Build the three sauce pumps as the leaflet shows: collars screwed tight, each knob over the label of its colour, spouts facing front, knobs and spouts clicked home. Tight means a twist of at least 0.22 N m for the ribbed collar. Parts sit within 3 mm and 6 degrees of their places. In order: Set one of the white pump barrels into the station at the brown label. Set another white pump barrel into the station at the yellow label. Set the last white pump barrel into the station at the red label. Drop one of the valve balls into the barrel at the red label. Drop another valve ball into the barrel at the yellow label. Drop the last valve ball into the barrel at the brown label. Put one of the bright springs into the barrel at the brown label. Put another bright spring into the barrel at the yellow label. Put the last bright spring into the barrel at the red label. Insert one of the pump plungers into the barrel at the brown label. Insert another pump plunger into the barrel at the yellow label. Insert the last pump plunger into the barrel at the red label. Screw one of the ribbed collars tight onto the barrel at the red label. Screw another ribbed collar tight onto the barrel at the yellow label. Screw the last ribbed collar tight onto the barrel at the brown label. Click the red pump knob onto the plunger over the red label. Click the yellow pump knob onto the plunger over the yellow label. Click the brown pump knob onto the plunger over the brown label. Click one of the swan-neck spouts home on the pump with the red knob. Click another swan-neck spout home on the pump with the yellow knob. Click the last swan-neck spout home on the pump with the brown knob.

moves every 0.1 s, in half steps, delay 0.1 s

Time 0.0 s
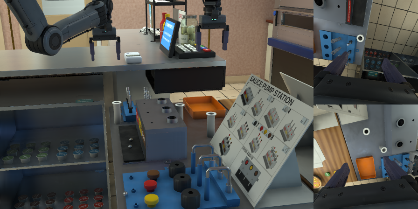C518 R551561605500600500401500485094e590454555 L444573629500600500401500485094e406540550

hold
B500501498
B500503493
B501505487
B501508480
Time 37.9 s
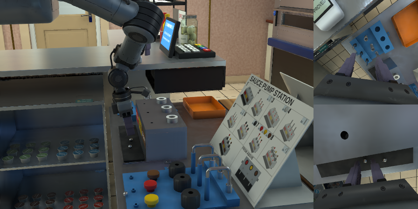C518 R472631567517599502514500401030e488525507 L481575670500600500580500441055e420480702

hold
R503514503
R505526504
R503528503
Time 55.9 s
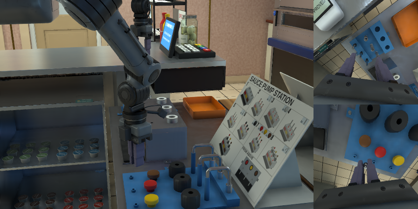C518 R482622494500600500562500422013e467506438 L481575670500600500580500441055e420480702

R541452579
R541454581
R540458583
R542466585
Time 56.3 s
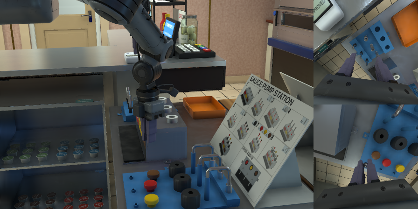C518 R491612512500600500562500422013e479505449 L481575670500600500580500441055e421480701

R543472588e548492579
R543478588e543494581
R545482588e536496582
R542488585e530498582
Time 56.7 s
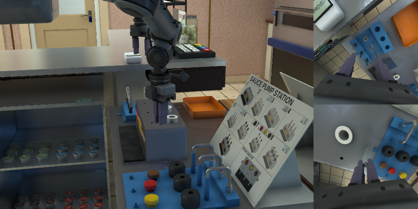C518 R501605531500600500562500422013e489504466 L481575670500600500580500441055e421479701

R539492578
R527510552
R514524525
R502520507
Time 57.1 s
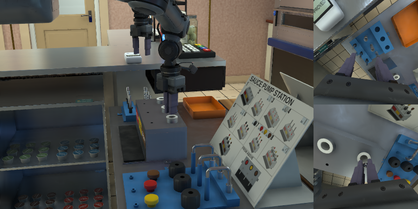C518 R509605547500600500562500422013e494504482 L481575670500600500580500441055e421479701

hold
hold
hold
R500500500500500500516
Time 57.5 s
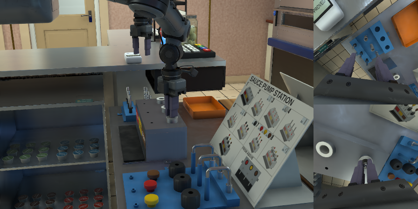C518 R509607548500600500562500422013e494506484 L481575670500600500580500441055e420479702

hold
hold
hold
hold
hold
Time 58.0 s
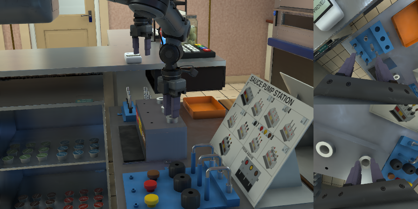C518 R509607548500600500562500422029e494506484 L481575670500600500580500441055e420479702

hold
hold
hold
hold
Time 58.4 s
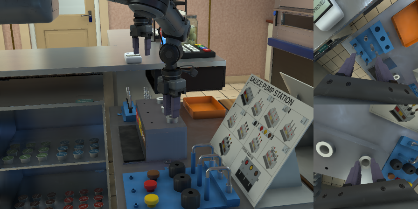C518 R509607548500600500562500422029e494506484 L481575670500600500580500441055e420479702

hold
hold
hold
R500484494 L503512490498500499480
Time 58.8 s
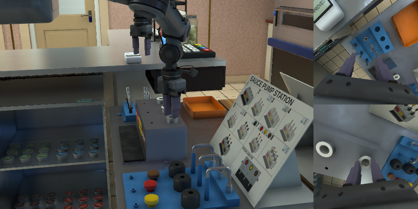C518 R509607548500600500562500422029e494506484 L481575670500600500580500441055e420479701

R500466485 L506528479498500501500
R502458457 L508546465494500505500
R503458428 L512560453494500505500
R502458409 L513570443493500504500
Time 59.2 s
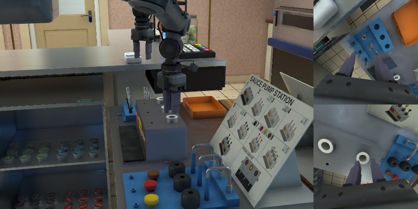C518 R509601544500600500562500422029e493502479 L482581666498600498580500441055e425481700

R502460402 L513574441492500506500
R501462404 L515574442492500506500
R501462404 L515572442492500506500e559534463
R502462402e454468422 L512570445493500504500
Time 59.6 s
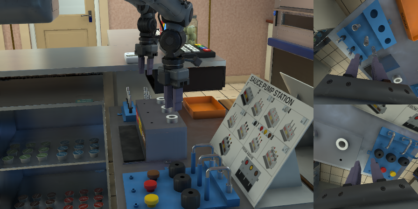C518 R510592523500600500562500422029e487496459 L485597653493599492580501441035e438489694

R502462402e447466424 L511564449493500504500
R501460404 L509550461493500502500
R501462404500500500500 L507532475496500501500
R502464407e442476441 L503516488
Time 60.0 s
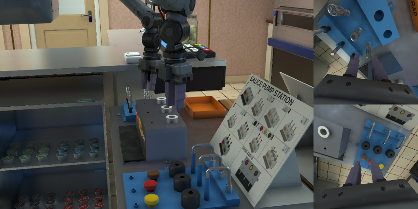C518 R510583501500600500562500422029e476489443 L487610642490599487580500440035e447496686

R503466413e447470455
R503474432
R500484456
R500492479
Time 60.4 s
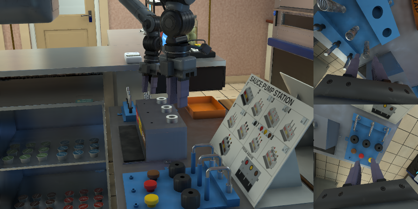C518 R511576483500600500562500422029e464485432 L488613641490598486580500441035e448498685

hold
hold
R500500500
L500502500
L501514498
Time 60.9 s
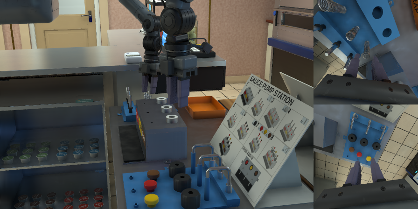C518 R511575480500600500562500422029e462484431 L488612641490598486580500441035e448497685

L503526497
L501528498
L500524500
L500514500
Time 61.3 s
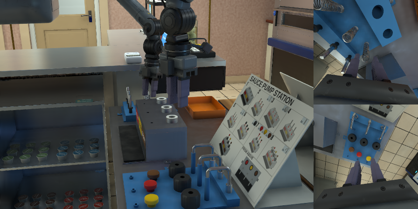C518 R511575480500600500562500422029e462484431 L488617640490598486580500441035e449500684

hold
L500500500
L499500502500500500481
hold
